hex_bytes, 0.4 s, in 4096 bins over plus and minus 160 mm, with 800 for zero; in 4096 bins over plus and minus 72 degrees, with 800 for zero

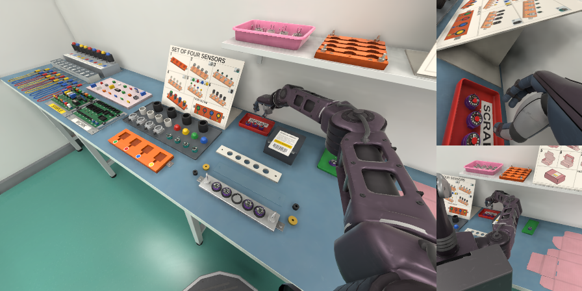R 188 440 628, 0 97 23, -49 -20 85, 31, tips 12 17 104, 20 61 106, 6 61 105, -9 34 54, -18 33 47. Base. Head -12 46. Camera 519, 0 72 69, 100 0 0

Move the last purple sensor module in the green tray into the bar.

4C14AB69384E83777B9B580080080080080080080080080080080080080980080C800800800800800
